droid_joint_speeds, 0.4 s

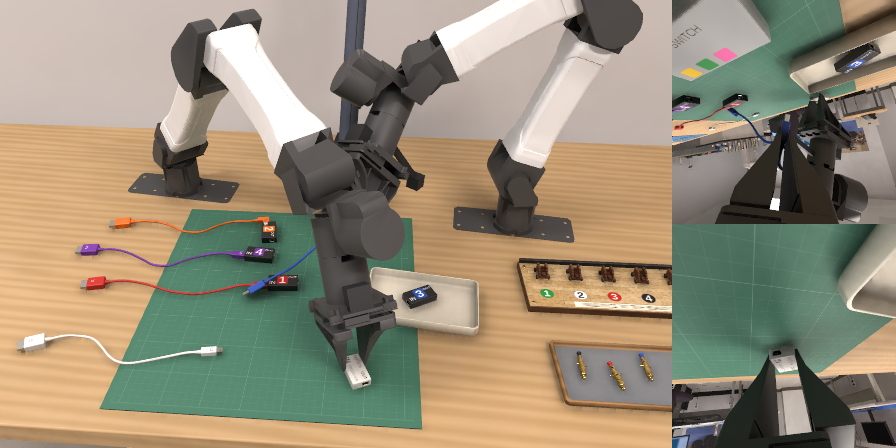R joints 48 41 76 33 99 16, 420 83 14, 45 27 -85, -50 87 1, 24. L joints 76 -19 139 25 134 20, 226 70 89, 77 -24 -59, 50 80 33, 7. Camera 921 162 610, -79 -16 -60, -19 98 0

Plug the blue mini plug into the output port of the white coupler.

[0.00, 0.00, -0.03, 0.02, -0.01, -0.01, 0.81, 0.00, 0.00, 0.00, 0.00, 0.00, 0.00, 1.00]
